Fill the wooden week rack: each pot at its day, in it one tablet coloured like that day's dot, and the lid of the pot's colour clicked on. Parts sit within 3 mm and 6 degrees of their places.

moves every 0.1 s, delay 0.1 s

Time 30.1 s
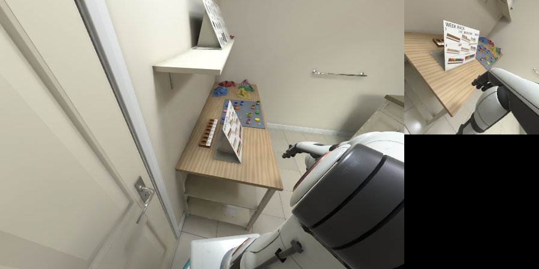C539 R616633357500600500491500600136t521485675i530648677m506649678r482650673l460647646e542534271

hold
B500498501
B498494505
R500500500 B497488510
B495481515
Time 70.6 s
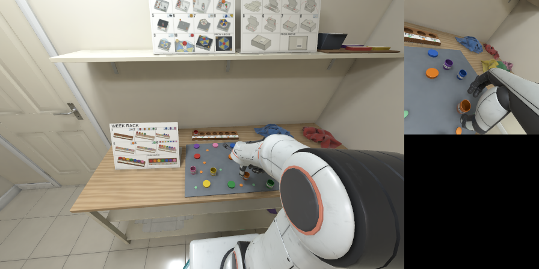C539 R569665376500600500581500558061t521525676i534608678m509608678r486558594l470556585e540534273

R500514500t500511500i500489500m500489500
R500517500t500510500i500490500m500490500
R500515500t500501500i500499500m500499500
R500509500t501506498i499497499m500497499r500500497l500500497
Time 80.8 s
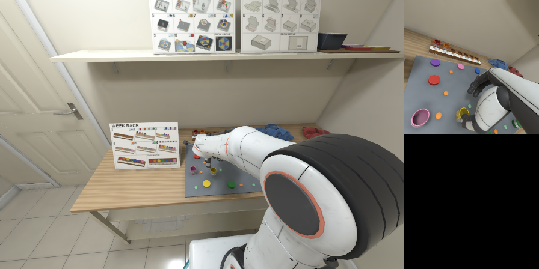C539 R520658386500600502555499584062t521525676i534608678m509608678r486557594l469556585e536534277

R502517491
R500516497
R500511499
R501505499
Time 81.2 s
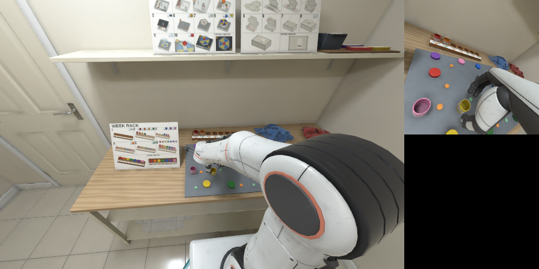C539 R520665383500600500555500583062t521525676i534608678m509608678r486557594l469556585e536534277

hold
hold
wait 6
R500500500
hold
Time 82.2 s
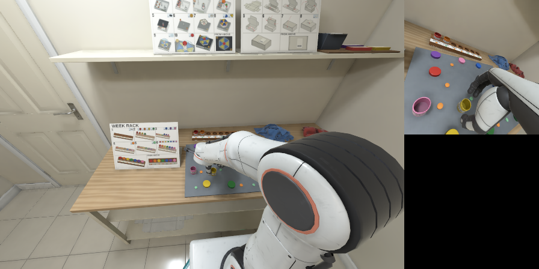C539 R520666382500600500555500583062t521525676i534608678m509608678r486557594l469556585e536534278

hold
R501499500
hold
R501501500t500502500i500498500m500497500
R501507500t500508500i500493500m500492500
R501514501t500511500i500489500m500488500
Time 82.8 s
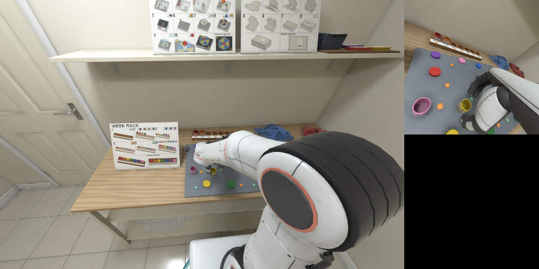C539 R520666383500600500555500583061t521525676i534608678m509608678r486557594l469556585e536534278

R501517501t500510500i500489500m500488500
R501515500t500509500i500490500m500495500
R501508499t500507500i500496500m500495500
Rt500502500i500496500
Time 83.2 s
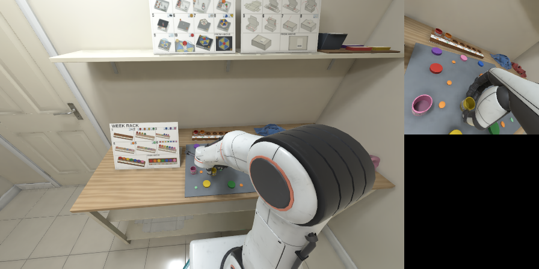C539 R520672383500600500555500583035t521537676i534594678m509594678r486557594l469556585e534535284

Rt500498500i500501500m500499500
R500500500t501504499i499497500m500498499r500500498l501500499
Rt501511497i499495498m500495497r500500496l501500496
Rt502517496i499491498m500492497r500500496
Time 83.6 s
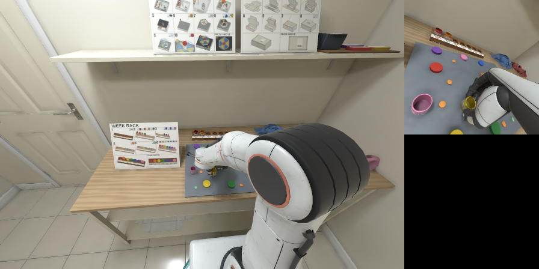C539 R520673383500600500556500583032t521539676i533592678m509592678r486557593l470556584e534535284

R501498500r500500496l501501496
R501492500t501514497r500500496l501501496
R501486501r500501496
R500482505500499500500r500501496l500501497
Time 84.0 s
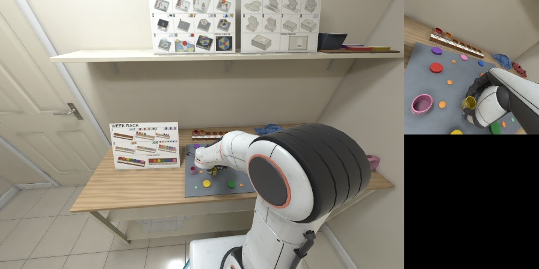C539 R521672383500600500555500583028t521542676i534591678m509591677r486557588l470557579e534535283

R500481513r500501496l500501497
R500485526500497500500
R499490539500496500500r499501496l500501497
R499495546500495500500
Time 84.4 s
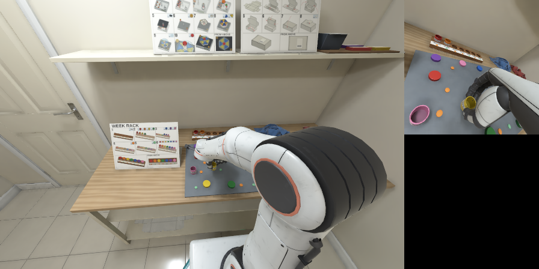C539 R520665390500600500553500585028t521541676i534591678m509591677r486558583l470558575e535535283

R498496550500494500500
R499495552501493500500r500502499l500501499
R499494552501492500500
R499494553501492500500
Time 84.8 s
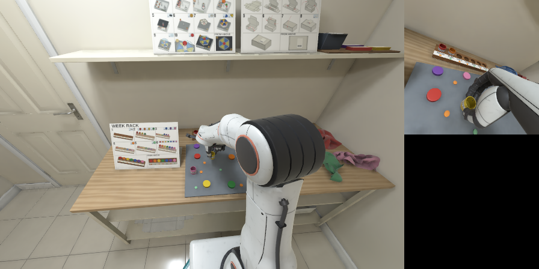C539 R519663411500600499546501589028t521541676i534591678m509591677r486559580l469559573e532539297

R499495553502492500500
R498495552502492500500
R498494552502492500500
R498494553502493500500
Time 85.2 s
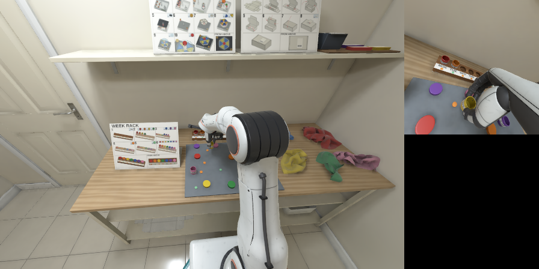C539 R519662434500600498534502594028t521541676i534591678m509591677r486560580l469560572e530546312

R499495552502493501500
R499495552502493501500
R499495549502494500500
R499495546502495500500
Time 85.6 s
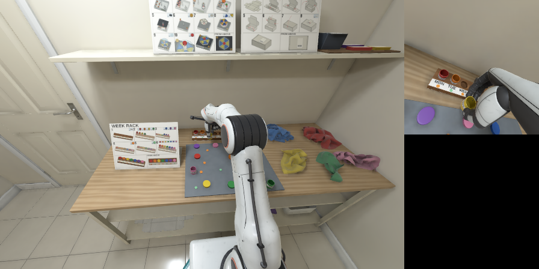C539 R518660456500600498524502597028t521541676i534591678m509591677r486560580l469560572e530557328

R499497540502496501500
R499500533
R500506525502499500500
R500513515
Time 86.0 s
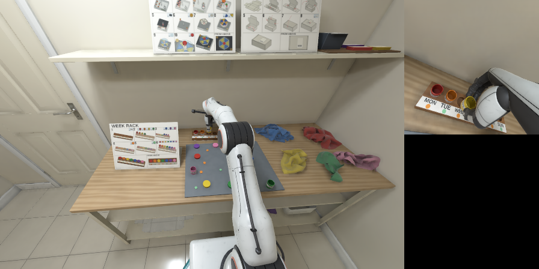C539 R517659474500600498518502598028t521541676i534591678m509591677r486560580l469560572e530572340

R500517507
R500514502
R500509500
R500504499
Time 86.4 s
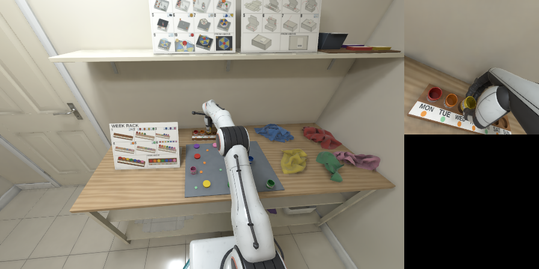C539 R517666479500600499517501599028t521541676i534591678m509591677r486560580l469560572e529578344

hold
R501499499
R501499499
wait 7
R500499498
R500500498
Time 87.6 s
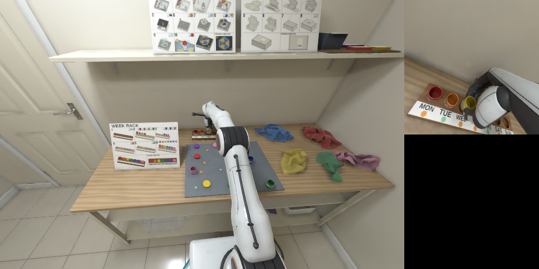C539 R517667479500600500517500599028t521541676i534591678m509591677r486560580l469560572e529578345

R500501499
R500503499t500514496m500494498r499501499
R500504499
R500503499
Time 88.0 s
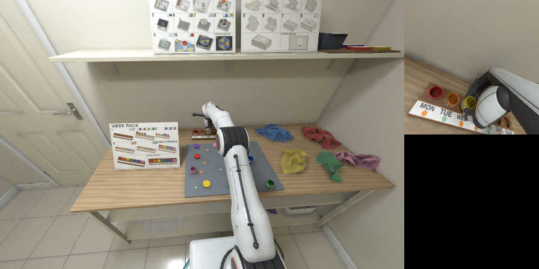C539 R517668479500600500517500598028t521541676i534591678m509591677r486561580l469560572e529578345

R501503499
R501503499
R501504499
R501504499
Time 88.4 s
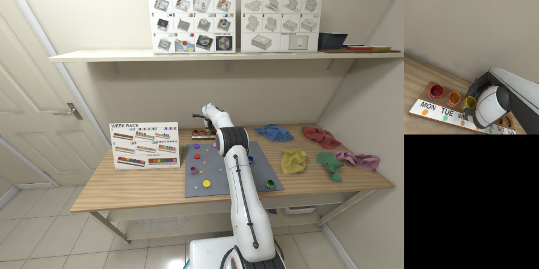C539 R517670478500600500517500598028t521542676i534591678m509591677r485561579l469560572e529579345

R500504499
R500504499
R500503499
hold
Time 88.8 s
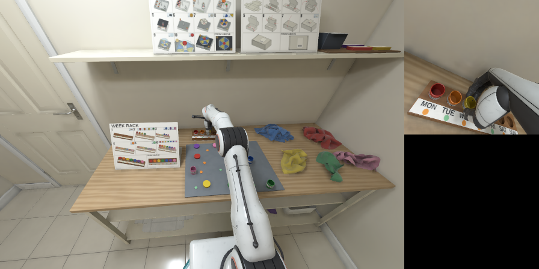C539 R517672479500600500517500599028t521542676i534591678m509591677r485561579l469560572e529580345

R501499499
hold
hold
R500499499500499500500t501507498i499496499m500497499
Rt501500500i500499500m500499500
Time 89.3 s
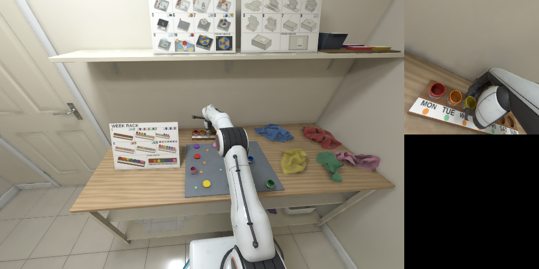C539 R517673478500600500517500599028t521542676i534591678m509591677r485561579l469560572e529580345

R501499499500498500500t500499500i500501500m500501500
Rt500499500i500502500m500502500
R501499499500499501500t500499500i500503500m500503500
R500497499500499501500t500498500i500503500m500503500
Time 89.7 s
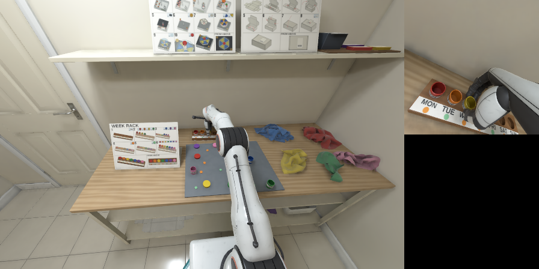C539 R517673478500600500515500599032t521539676i534593678m509593678r485561579l469560572e529580345

R501491499500499500500t500491500i500509500m500509500r500498505l501497503
R501485498t500486500i500513500m500513500l500498504
R504480494i500511500m500511500r501496506l501497508
R509478487r500499508l501499505
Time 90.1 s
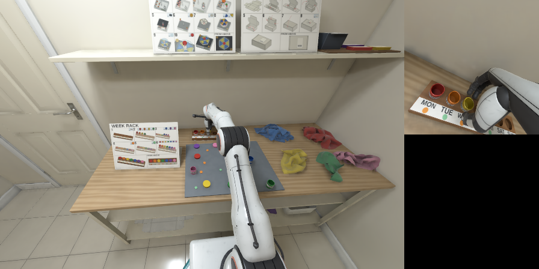C539 R517669478500600500514500599055t521528676i534605678m509605678r485559584l468557576e530578345

R518481476500499500500t500498501r500499506
R525487467r500501505l501500502
R530492459r500500503l500500502
R533494456499499500500r500500503l500500502
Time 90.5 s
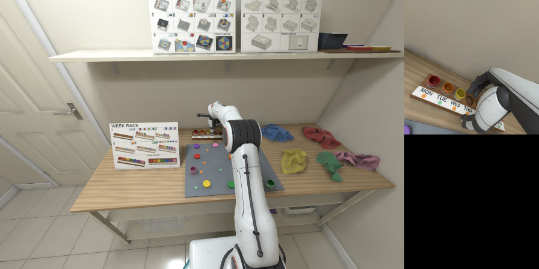C539 R525662467500600501513499599062t521525677i534608678m509608678r486557591l469556581e533566336

R533495455l500500502
R533495455499499500500l501500502
R533495455499498500500
R533495456l501499501
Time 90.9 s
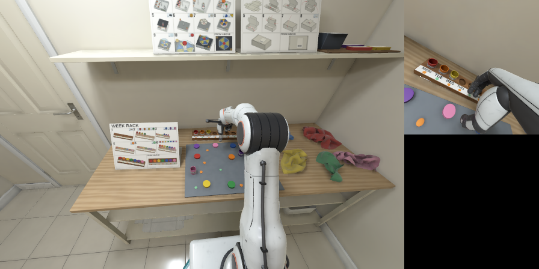C539 R539660448500600501511499599062t521525677i534608678m509608678r486557594l469556584e539551322

R532495456498499500500
R532496455498499500500
R532496456498498500500
R530496459
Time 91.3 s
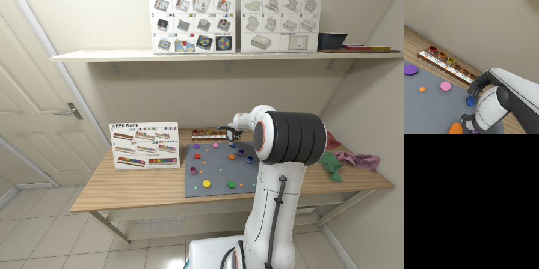C539 R553658429500600501509499600062t521525677i534608678m509608678r486557594l470555584e544543307

R528497461499499500500
R527498462499498500500
R527498463
R526498463
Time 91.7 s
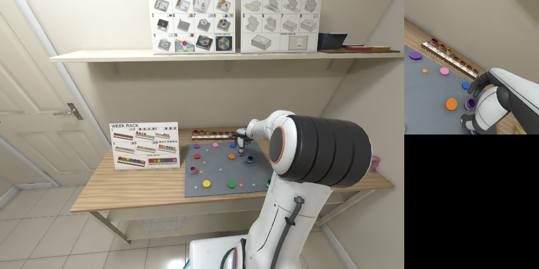C539 R565657413500600501507499600062t521525677i534608678m509608678r486557594l470555584e546538294

R526499463499499500500
R527499462499498500500
R528499461
R529500458499499500500
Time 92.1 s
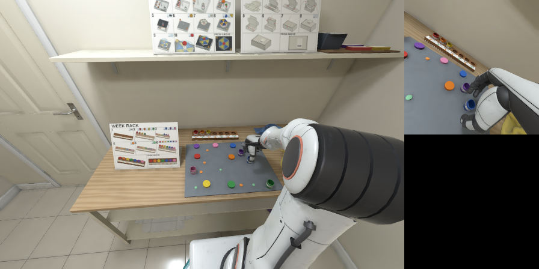C539 R577656396500600501505499600062t521525677i534608678m509608678r486557594l470555584e545535284

R531500456
R532500455498498500500
R530500458
R528502460
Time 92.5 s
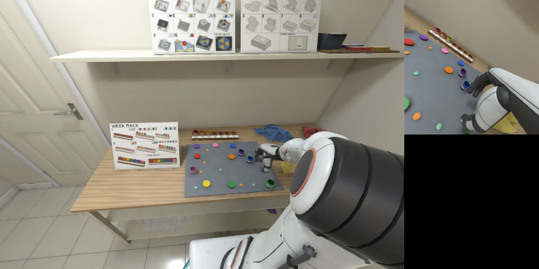C539 R590656377500600501504499600062t521525677i534608678m509608678r486557594l470555584e543534274

R524505465
R520508472
R514513482
R508517491
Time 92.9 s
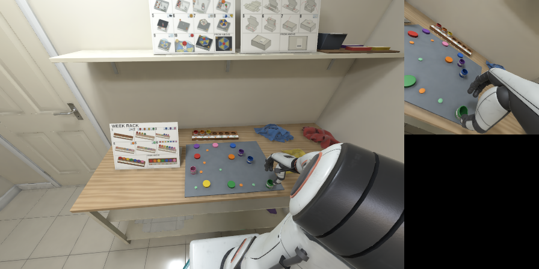C539 R599658364500600501504499600062t521525677i534608678m509608678r486557594l470555584e542534271

R503516496
R501511499
R500505500
hold
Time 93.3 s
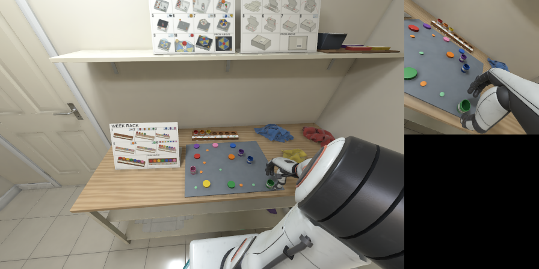C539 R601664362500600500503500600062t521525677i534608678m509608678r486557594l470555584e545534274

hold
R500499500
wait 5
R499500501
hold
hold
